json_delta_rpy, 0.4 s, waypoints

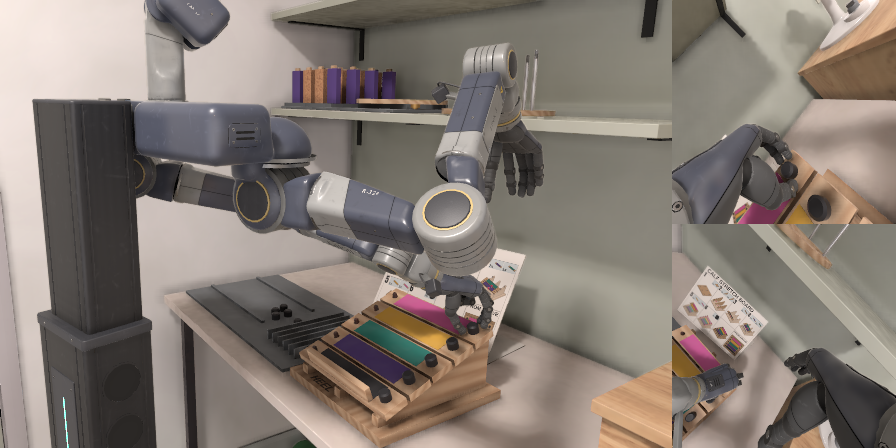R 430 -427 453, 0 0 -100, 100 0 0, 96, tips 15 -12 123, 21 106 124, 4 106 125, -13 107 122, -28 104 102. L 487 -360 168, 33 -9 -94, -75 57 -32, 28, tips 15 -25 124, 24 -68 125, 6 -69 125, -10 -41 58, -22 -41 53. Base. Camera -504 -848 604, 74 64 -21, 66 -75 2

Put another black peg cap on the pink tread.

{"right": {"position": {"x": -0.4, "y": -0.1, "z": 0.1}}, "left": {"position": {"x": -9.2, "y": 45.7, "z": 28.0}, "rotation": {"roll": 0.4, "pitch": 1.6, "yaw": 1.6}, "grip": 0.33, "thumb": {"thumb_x": 0.1, "thumb_y": 1.5, "thumb_z": 0.0}, "index": {"index_x": -1.0, "index_y": -1.8, "index_z": 0.0}, "middle": {"middle_x": 0.0, "middle_y": -1.3, "middle_z": 0.0}, "ring": {"ring_x": -0.1, "ring_y": 1.3, "ring_z": 5.7}, "little": {"little_x": 0.5, "little_y": 2.1, "little_z": 5.7}}, "base": {"forward": 0.2, "left": -0.1, "turn_left": 0.0}}
